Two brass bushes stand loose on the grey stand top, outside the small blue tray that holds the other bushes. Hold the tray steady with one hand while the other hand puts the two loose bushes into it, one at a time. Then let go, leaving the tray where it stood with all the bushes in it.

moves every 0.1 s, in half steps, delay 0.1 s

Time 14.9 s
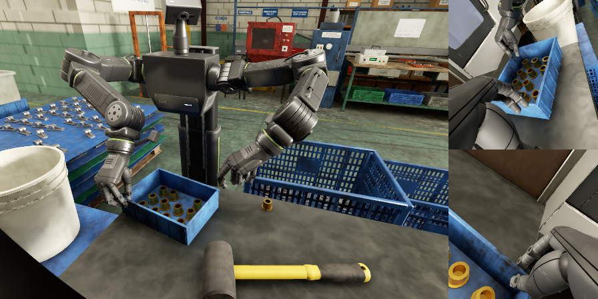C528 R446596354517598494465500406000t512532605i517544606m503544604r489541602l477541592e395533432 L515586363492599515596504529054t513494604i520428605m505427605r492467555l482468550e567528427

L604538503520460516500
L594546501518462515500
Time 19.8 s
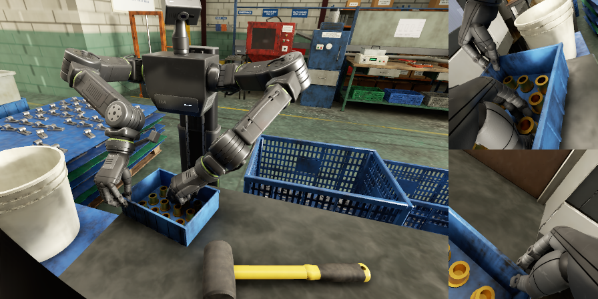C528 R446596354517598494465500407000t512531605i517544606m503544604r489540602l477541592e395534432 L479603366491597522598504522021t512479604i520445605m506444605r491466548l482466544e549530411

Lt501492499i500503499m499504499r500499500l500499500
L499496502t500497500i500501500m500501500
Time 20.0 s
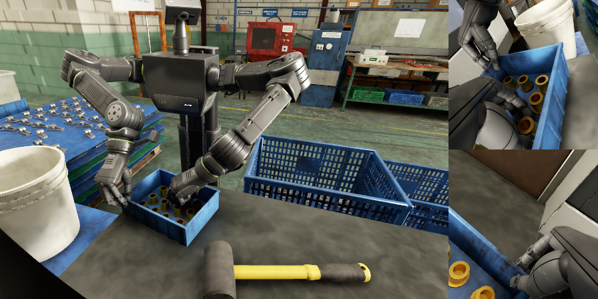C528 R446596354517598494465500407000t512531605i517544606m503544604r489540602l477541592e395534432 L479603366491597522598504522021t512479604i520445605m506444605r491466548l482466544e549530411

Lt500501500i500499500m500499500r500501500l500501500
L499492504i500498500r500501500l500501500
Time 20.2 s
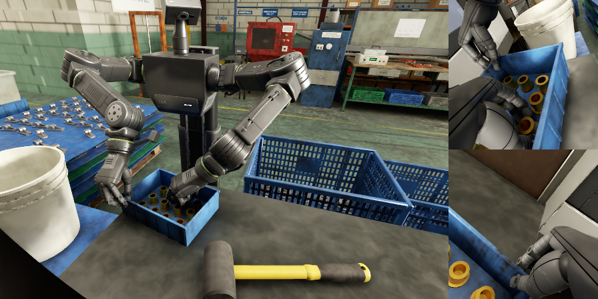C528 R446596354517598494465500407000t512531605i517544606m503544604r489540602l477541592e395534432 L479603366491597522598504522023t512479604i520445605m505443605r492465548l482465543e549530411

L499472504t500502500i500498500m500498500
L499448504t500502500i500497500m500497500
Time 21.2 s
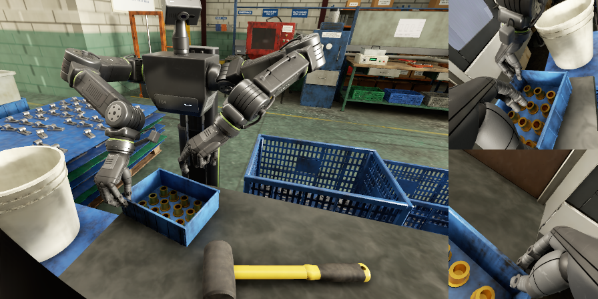C528 R446596355517598494465500407000t512531605i517544606m503544604r489540602l477541592e395534432 L491578372491598517591501542059t512497604i520425605m506425605r492466553l482467548e562519426

L526474521499484497500r500500502l500500502
L513486511
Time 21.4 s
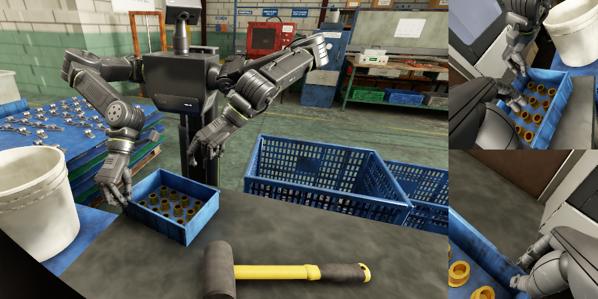C528 R446596355517598494465500407000t512531605i517544606m503544604r489540602l477541592e395534432 L495575374491598515588501548059t512497604i520425605m506425605r492466554l482468548e566518432

hold
Lr500500501
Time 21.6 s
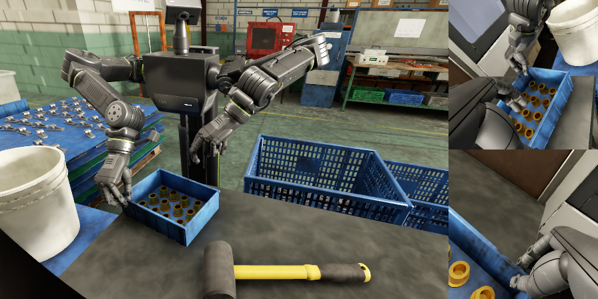C528 R446596355517598494465500407000t512531605i517544606m503544604r489540602l477541592e395534432 L496574375491598515587501550059t512497604i520425605m506425605r492466555l482468550e568518434

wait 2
Rt499506498i500496499r501498499
R499496504t500499500i500499500r500499500
R499494504i500501500m500501500r500501500l500501500 L499498504
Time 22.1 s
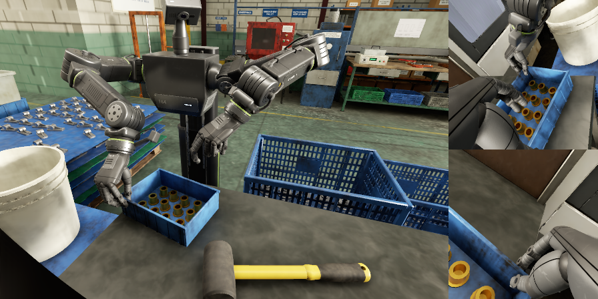C528 R446596354517598494465500407001t512531605i517545606m503544604r489541602l477541592e395534432 L496574375491598515587500550059t512497604i520425605m506425605r492467556l482468550e568518434

R499490504t500499500i500502500m500502500r500502500l500502500
R499470504t500498499i500502499m500503500r500503500l500503500
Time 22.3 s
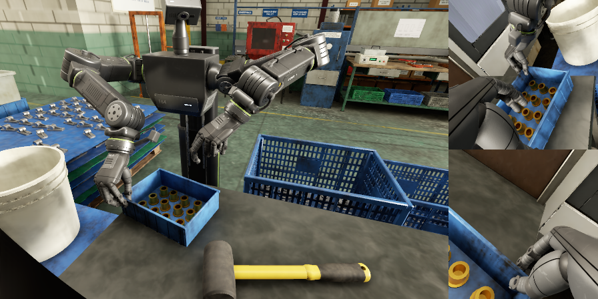C528 R446596354517598494464500407003t512529605i517545606m503544604r489541602l477541592e395533432 L496574375491598515587500550059t512497604i520425605m506425605r492467556l482467550e568518434

R496448505i500503499m500504500r500503500l500504500
R485426516t500493500i500510500m500509501r500513500l500511500
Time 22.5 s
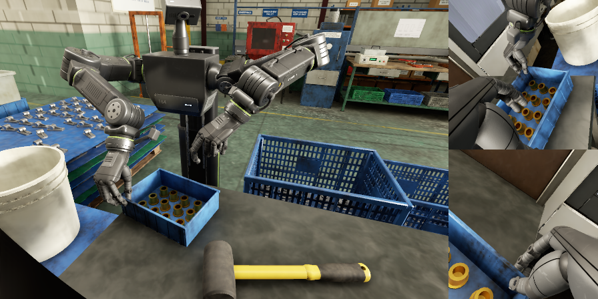C528 R446594354517598494464500407005t512529605i517546605m503546604r489543602l477543592e395533433 L496574375491598515587500550059t512497604i520425605m506425605r492467556l482467550e568518434

R471416532t500488500i500514500m500514501r500517500l499517500
R452414555t501485500i500517500m500516501r500519500l500519500
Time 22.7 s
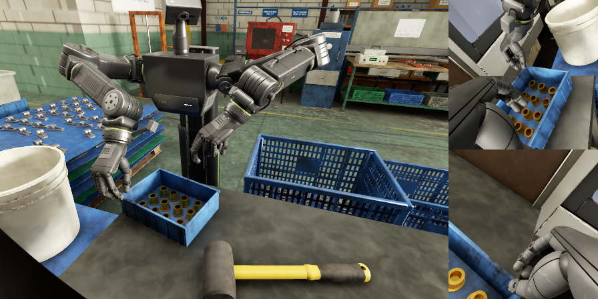C528 R445588355517598494464500407014t512525604i517552605m503552605r489550602l476549592e394530433 L496574375491598515587500550059t512497604i520425605m506425605r492467556l482467550e568518434

R435420570t501484500i500517500m500517501r501518500l501521500
R427428580m500512500r501513500l500512500
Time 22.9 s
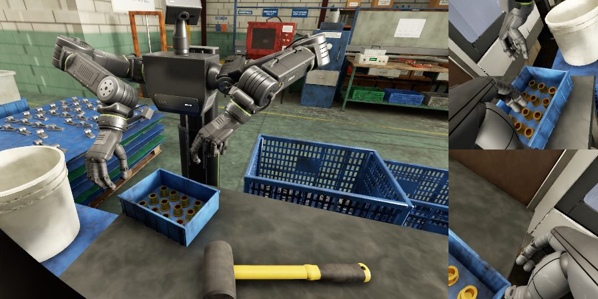C528 R441581359517598494464500407035t512516604i517563605m503562605r489562602l476562592e389525436 L496574375491598515587500550059t512497604i520425605m506425605r492467556l482467550e568518434

R427438580t500494500l501506499
R438450569l500503499
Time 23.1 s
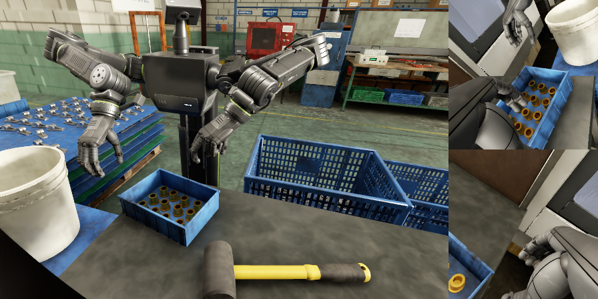C528 R436576365517598493464500407050t513508605i517571606m503570605r490571602l476571592e382521440 L496574375491598515587500550059t512497604i520425605m506425605r492467556l482467550e568518434

R452462555
R470478534
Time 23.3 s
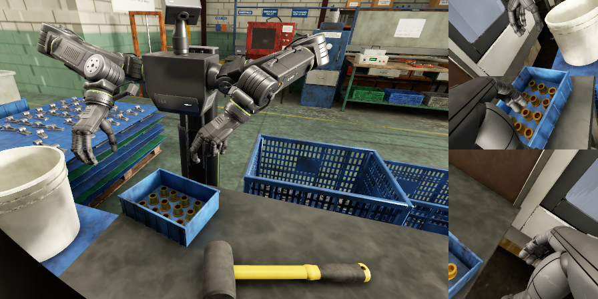C528 R431572371517598493464500407052t513507605i517571606m503572605r490572602l477573592e376517444 L496574375491598515587500550059t512497604i520425605m506425605r492467556l482467550e568518434

R484488520
hold
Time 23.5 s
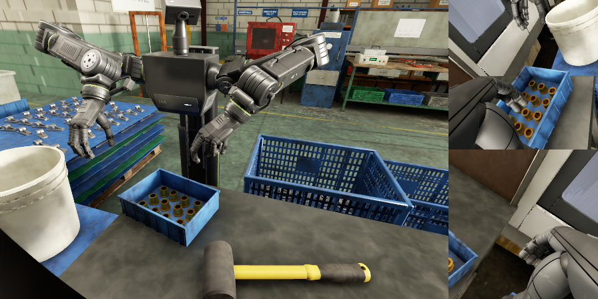C528 R429570373517598494464500407052t513507605i517571606m503572605r490572602l476574591e372516447 L496574375491598515587500550059t512497604i520425605m506425605r492467556l482467550e568518434

hold
hold
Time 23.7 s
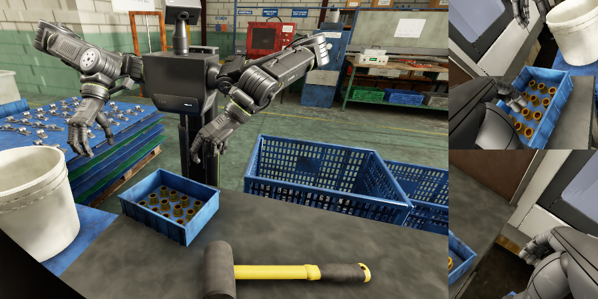C528 R428570373517598494464500407052t513507605i517571606m503572605r490572602l476574591e371516448 L496574375491598515587500550059t512497604i520425605m506425605r492467556l482467550e568518434

hold
hold
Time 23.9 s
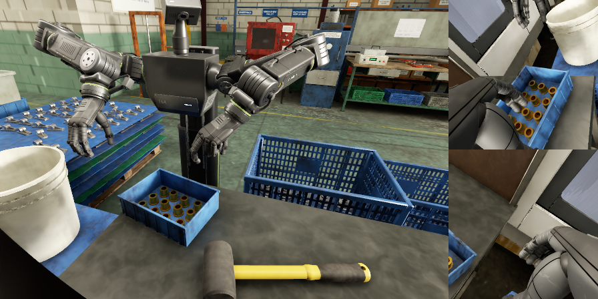C528 R428570374517598494464500407052t513507605i517571606m503572605r490572602l476574591e371516448 L496574375491598515587500550059t512497604i520425605m506425605r492467556l482467550e568518434

hold
hold
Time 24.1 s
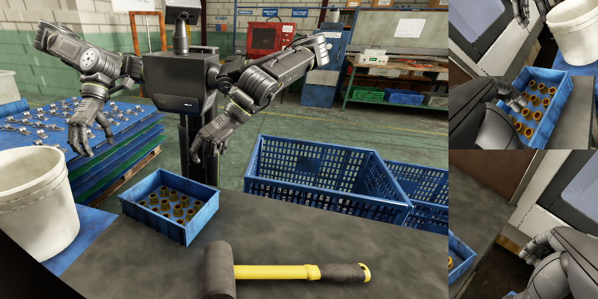C528 R428570374517598494464500407052t513507605i517571606m503572605r490572602l476574591e371516448 L496574375491598515587500550059t512497604i520425605m506425605r492467556l482467550e568518434

hold
hold
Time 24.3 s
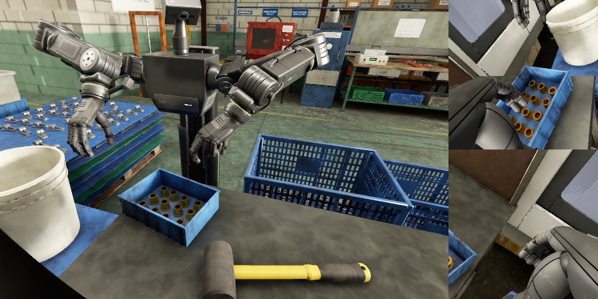C528 R428570374517598494464500407052t513507605i517571606m503572605r490572602l476574591e371516448 L496574375491598515587500550059t512497604i520425605m506425605r492467556l482467550e568518434

done
